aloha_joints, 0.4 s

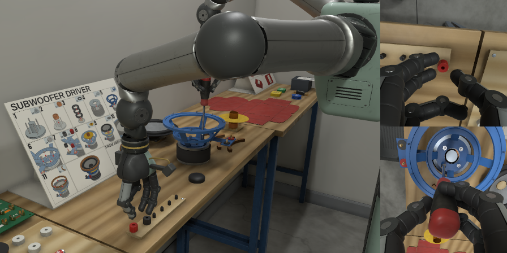R joints 123 10 -111 99 -73 28 163, 501 -24 1109, 3 -6 -100, 97 22 1, 26, tips 0 -22 145, 23 2 141, 0 22 145, -23 4 144. L joints 110 75 -126 106 -73 0 29, 431 465 922, -1 0 -100, 1 100 0, 18, tips 0 18 145, 23 -15 147, 0 -17 146, -23 20 108. Torso joints 784. Base. Camera -15 1076 1380, 43 -84 -32, -88 -47 3
[1.911, 1.313, -2.196, 1.851, -1.275, 0.001, 0.499, 0.14, 0.000, 0.018, 0.145, 0.023, -0.015, 0.147, 0.000, -0.017, 0.146, -0.023, 0.020, 0.108, 2.146, 0.177, -1.943, 1.728, -1.282, 0.485, 2.852, 0.21, 0.000, -0.022, 0.145, 0.023, 0.002, 0.141, 0.000, 0.022, 0.145, -0.023, 0.004, 0.144, 0.784, 0.000, 0.000, 0.000]

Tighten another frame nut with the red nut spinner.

[1.909, 1.313, -2.197, 1.850, -1.272, 0.000, 0.499, 0.14, 0.000, 0.018, 0.145, 0.023, -0.014, 0.147, 0.000, -0.018, 0.146, -0.023, 0.020, 0.108, 2.222, 0.190, -2.007, 1.778, -1.174, 0.506, 2.212, 0.09, 0.000, -0.013, 0.142, 0.023, 0.003, 0.141, 0.000, 0.011, 0.142, -0.023, 0.001, 0.143, 0.785, 0.000, 0.000, 0.000]
